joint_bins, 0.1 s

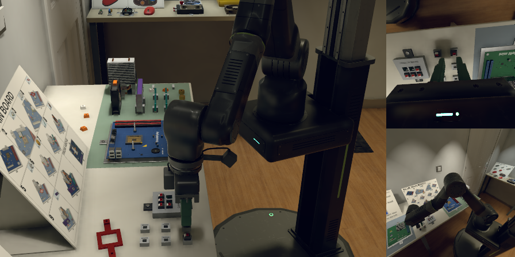R joints -45 53 71 0 56 65, 523 368 65, 0 -1 -100, 34 94 0, 24. Torso joints 434. Base. Camera 829 1122 705, -35 -81 -47, -92 39 0

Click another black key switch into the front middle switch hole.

127 129 127 128 128 129 55 128 128 128 128
